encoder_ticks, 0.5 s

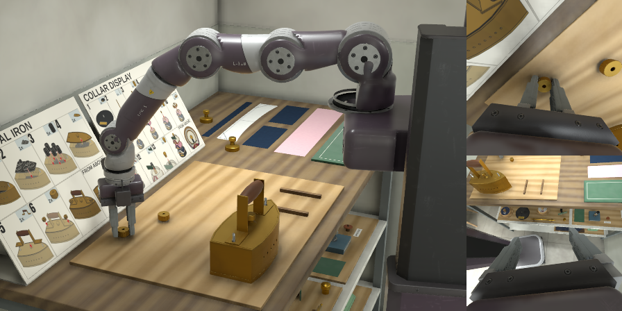R joints 9 37 3 132 72 45 12, 352 -81 263, -1 68 -73, 100 1 -1, 94. L joints 89 95 -16 64 0 37 116, 69 701 27, 0 -1 -100, 42 -91 0, 27. Torso joints 840. Base. Camera -1384 240 818, 92 13 -37, 14 -99 1
2149,2466,2086,3545,2865,2560,2187,94,3061,3125,1870,2773,2047,2475,3363,27,840,0,0,2048

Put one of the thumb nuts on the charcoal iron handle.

2150,2466,2086,3545,2865,2561,2187,94,3062,3079,1873,2820,2047,2470,3363,17,840,0,0,2048
